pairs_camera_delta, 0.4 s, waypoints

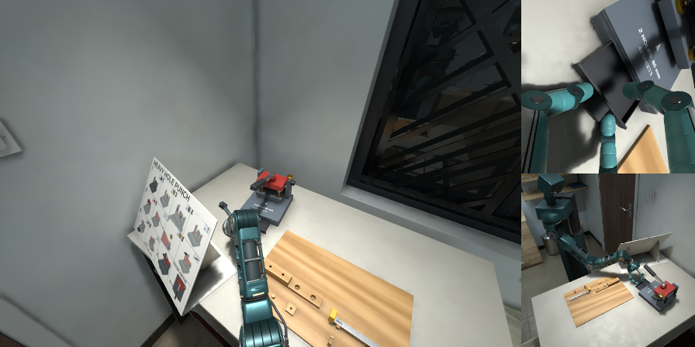R -35 198 787, 32 22 92, 93 -26 -26, 40, tips 0 -28 153, 24 14 153, -25 14 153. Base. Head 71 34. Camera 639, 0 -83 -56

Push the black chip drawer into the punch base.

position x=+20 y=-23 z=+33 rotation rx=+1.8 ry=+0.5 rz=-0.6 grip=-1 thumb thumb_x=+0 thumb_y=-1 thumb_z=+0 index index_x=+0 index_y=+0 index_z=+0 middle middle_x=+0 middle_y=+0 middle_z=+0 | base forward=+0 left=+0 turn_left=+0.0
